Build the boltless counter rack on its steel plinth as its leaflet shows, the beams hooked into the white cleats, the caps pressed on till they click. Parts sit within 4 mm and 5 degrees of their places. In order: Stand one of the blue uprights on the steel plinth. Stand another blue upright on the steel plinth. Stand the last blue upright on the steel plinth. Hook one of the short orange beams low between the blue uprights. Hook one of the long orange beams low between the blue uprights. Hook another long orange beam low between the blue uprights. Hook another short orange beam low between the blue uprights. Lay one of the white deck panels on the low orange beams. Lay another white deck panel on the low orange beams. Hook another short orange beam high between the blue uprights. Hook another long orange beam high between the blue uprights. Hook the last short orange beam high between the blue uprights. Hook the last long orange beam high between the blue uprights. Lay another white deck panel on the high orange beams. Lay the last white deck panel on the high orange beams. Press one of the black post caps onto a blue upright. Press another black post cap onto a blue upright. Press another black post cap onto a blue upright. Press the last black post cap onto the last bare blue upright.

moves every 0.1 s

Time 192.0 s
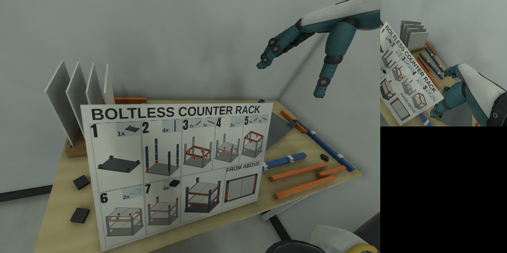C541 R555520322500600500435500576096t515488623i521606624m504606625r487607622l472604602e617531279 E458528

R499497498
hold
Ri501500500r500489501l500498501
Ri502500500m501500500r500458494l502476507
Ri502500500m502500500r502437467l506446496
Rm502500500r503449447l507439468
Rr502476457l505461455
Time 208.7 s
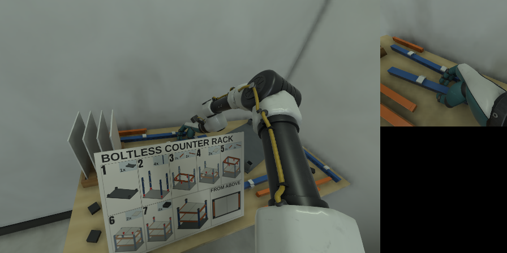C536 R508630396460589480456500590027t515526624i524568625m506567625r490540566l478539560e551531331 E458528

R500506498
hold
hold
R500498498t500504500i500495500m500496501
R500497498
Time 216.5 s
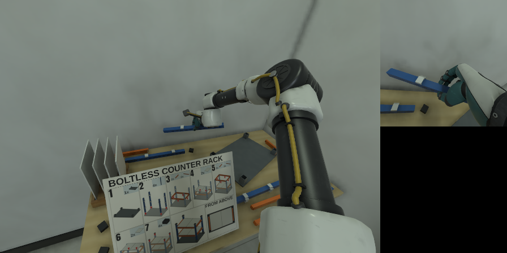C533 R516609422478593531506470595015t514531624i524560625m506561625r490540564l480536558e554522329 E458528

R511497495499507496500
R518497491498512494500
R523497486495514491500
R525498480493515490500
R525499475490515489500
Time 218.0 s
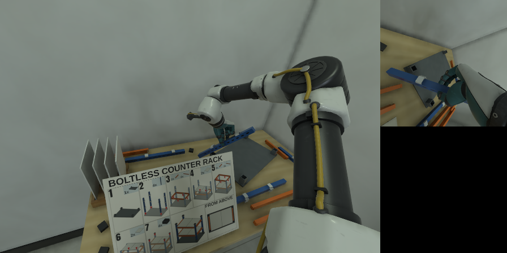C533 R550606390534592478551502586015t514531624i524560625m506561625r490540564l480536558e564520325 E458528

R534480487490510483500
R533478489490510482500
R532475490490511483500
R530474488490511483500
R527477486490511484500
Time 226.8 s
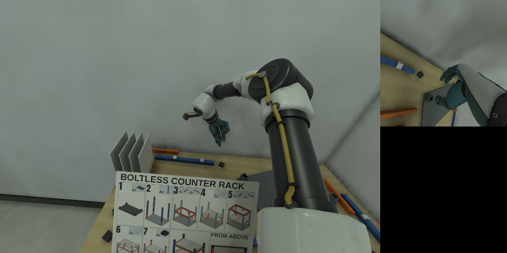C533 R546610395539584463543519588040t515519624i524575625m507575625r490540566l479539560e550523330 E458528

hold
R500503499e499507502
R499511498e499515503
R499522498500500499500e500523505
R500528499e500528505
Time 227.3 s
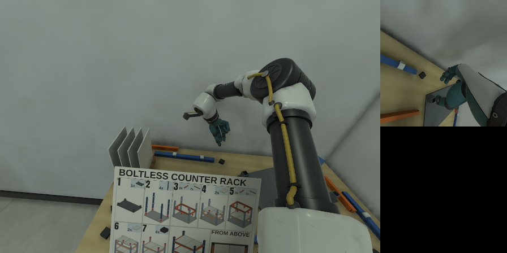C534 R548611393539584462543519588040t515519624i524575625m507575625r490540566l479539560e552521329 E458528

R500527499e501528505
R500522499e504526504
R500519498e506525503
R501515498e508524501
R500506498500500501500e508518500
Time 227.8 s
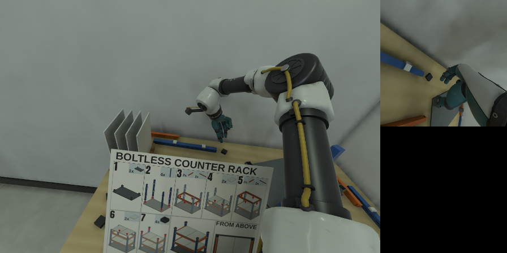C536 R553608387539584462544519588040t515519624i524575625m507575625r490540566l479539560e559519325 E458528

hold
R500495498
hold
hold
hold
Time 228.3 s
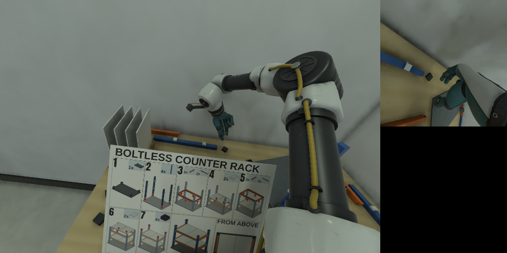C536 R554606387539584462543519588040t515519624i524575625m507575625r490540566l479539560e562519324 E458528

R492503501501498503500t500504500i500495500m500495500
R483507504503495506500
R473511507504493510500t500504500i500495500m500495500
R467513508505492513500t500504500i500497500m500497500
R463514509505491515500t500507499i499496499m500497499r500500499l500500499
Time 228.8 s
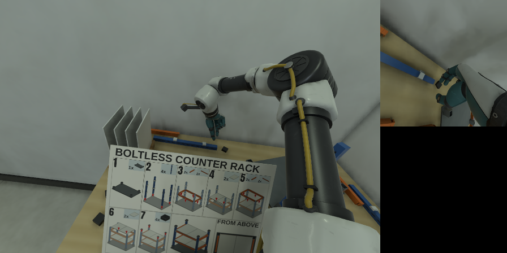C536 R543611390530591470532520593029t515525624i524568625m507569625r490540566l479539560e559519324 E458528

R460514509506491516500t500502500i500499500m500499500r500501500l501500500
R459511508507491516500t500507499i499496499m500496499r500500499l500500499
R457509507507492517500t500498501i500501501m500501501r500500501l500500501
R460507506506493516500m500501501
R464505505506494515500
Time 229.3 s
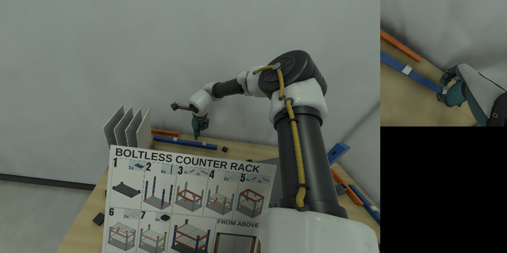C536 R523617395509598482515517597026t515527624i523568626m507568625r490540566l479539560e555520326 E458528

R472503504505495512500
R480501502504496509500
R489499500
hold
hold
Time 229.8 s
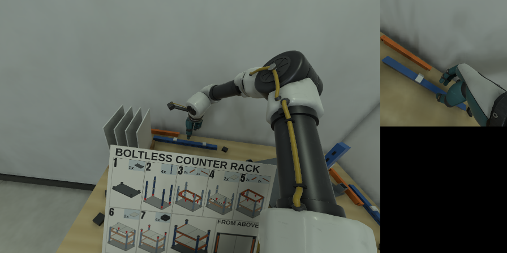C536 R516618396500599486509514599027t515526625i523568626m507568626r490540566l479539560e554521326 E458528

hold
R500510499500500501500
R500522498
R501527498
R500522499
R500517499
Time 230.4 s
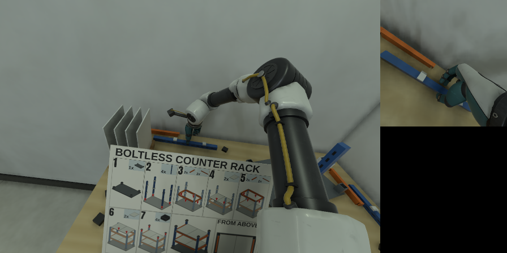C536 R516627396499599486508514599027t515526625i523568626m507568626r490540566l479539560e551525328 E458528

R500514498
R500508498
R500503498
hold
Ri501501500
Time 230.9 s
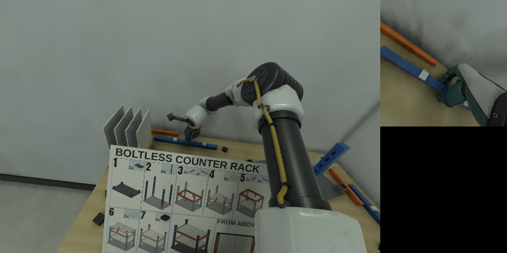C536 R516631397499599486508514599026t515526625i523567625m507568626r490540566l479539560e549527330 E458528

R500500498500500500500
hold
Ri501502500
Rt500506500i500496500m500495500
hold
Rt500506500i500496500m500495500
Rt500501500i500495500m500494500
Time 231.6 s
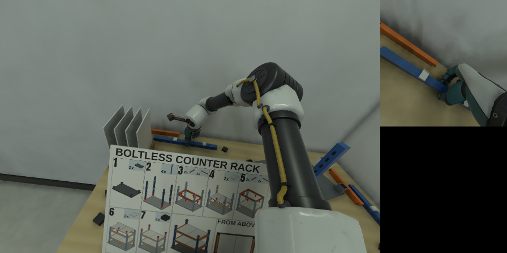C536 R515632397499599486509514599018t515530625i524563625m507563626r490540566l479539560e549527330 E458528

Ri500495500m500499499
Rt500507498i500498499m500497498r500500499l500500499
Rt501517495i499497498m499495497r500500497l501500497
Rt502524492i498493497m499491497
Rt502523492i498491497m499491496r500500497l501501497
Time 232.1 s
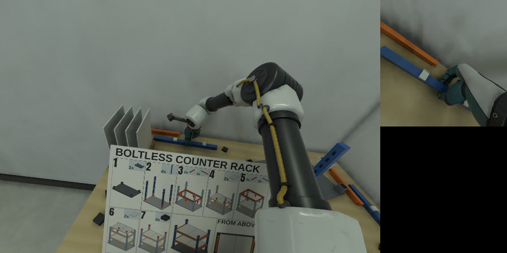C536 R515632396499599486508514599016t515532624i524562625m506562625r490540564l479539558e549527330 E458528

Rm500490496r500500497l501500497
Rr500500497
R501498498r500500497l500500498
Rr500500497l500500498
Rm499490496l501499500
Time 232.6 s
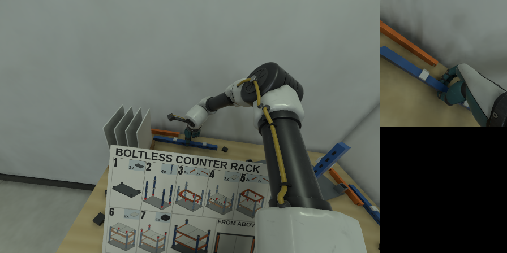C536 R516632396499599486508514599015t515532624i523562625m507562625r490540559l479539554e549527330 E458528

hold
hold
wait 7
R500491498
R500483498
R500473499
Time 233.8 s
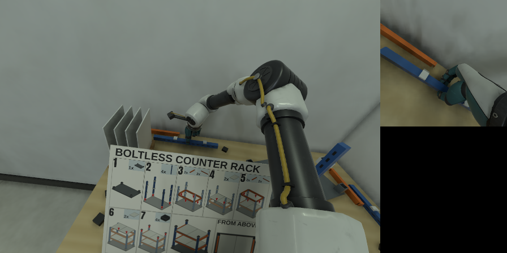C536 R516628396499599486508514599015t515532624i523562625m507562625r491540559l480538554e550526329 E458528

R500469498
R500470498
R500475498
R500484498
hold
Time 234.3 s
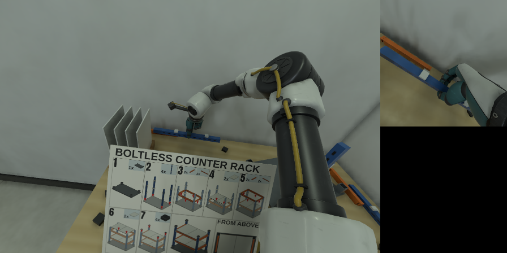C536 R516618396499599486508514599015t515532624i523562625m507562625r491540559l480538554e555521326 E458528

hold
hold
hold
R497486501
R494474504500501501500
R490460506
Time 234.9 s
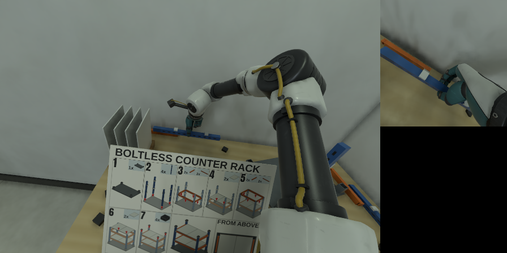C536 R515614397499599486509514599015t515532624i523562625m507562625r491540559l480538554e554519325 E458528

R489454505499502502500
R487448504499501503500
R487446503498501503500
R487444500498500504500
R487444498498499504500
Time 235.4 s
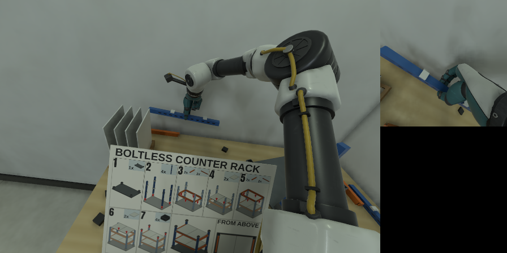C536 R509591399494599484510517598015t515532624i523562625m507562625r491540559l480538554e554512321 E458528

R487444495498498505500
R487444494498497505500
R487445491498497506500
R487445490498496506500
R489449489498496506500
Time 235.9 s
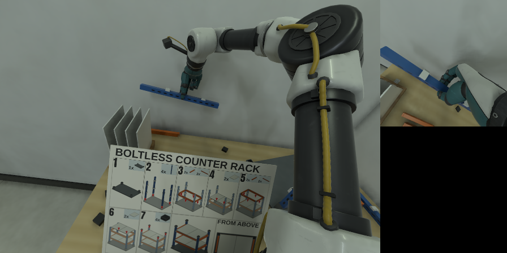C536 R503568397487597481505520598015t515532624i523562625m507562625r491540559l480538554e553504316 E458528

R491455489499496505500
R493465490499497505500
R495474491499497504500
R497485494
R499492497
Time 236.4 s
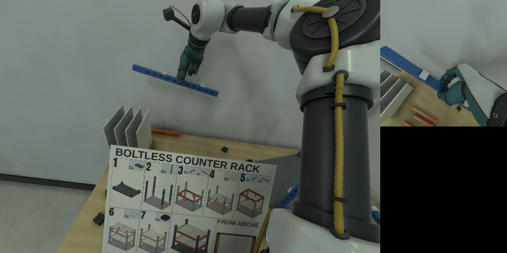C536 R499551393481596478497522597015t515532624i523562625m507562625r491540559l480538554e554500313 E458528

hold
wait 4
R500498498
hold
hold
B499498496
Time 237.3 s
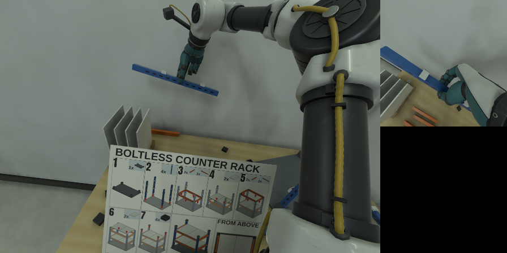C536 R499550393481596477497523597015t515532624i523562625m507562625r491540559l480538554e554500313 E458528

B494491484
B488482468
B482474453
B478469444
B476467440
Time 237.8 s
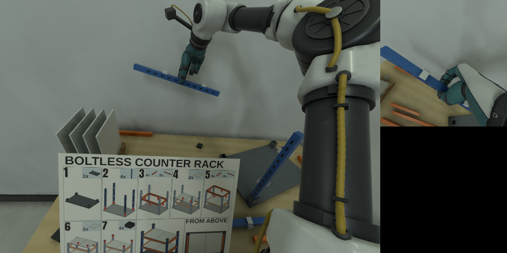C536 R500551393481595477497523597015t515532624i523562625m507562625r491540559l480538554e550500313 E458528

B478469444
B482475454
B488484470
B495492485
B497492487
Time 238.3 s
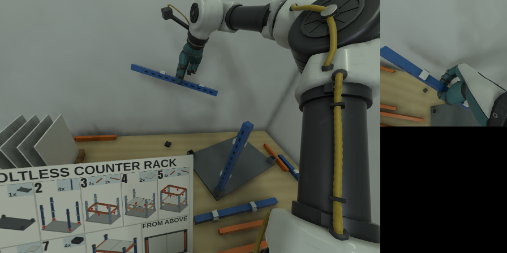C536 R497550393481596477497522597015t515532624i523562625m507562625r491540559l480538554e551500313 E458528

B495484475
B491474459
R511498500 B488466447
B485463441
B486463442
